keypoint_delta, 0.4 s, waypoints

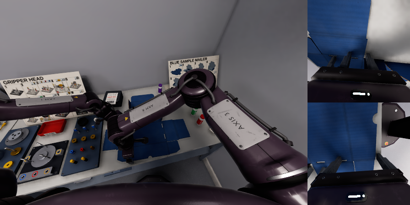R -124 613 176, 0 100 2, 16 2 -99, 110. L -182 610 316, 38 93 1, -13 5 99, 45. Base. Head 0 49. Camera 626, 0 75 66, 100 0 0

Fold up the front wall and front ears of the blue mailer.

R499499511500498498498500506 L501504490500501503501500494 B500500500 E500500
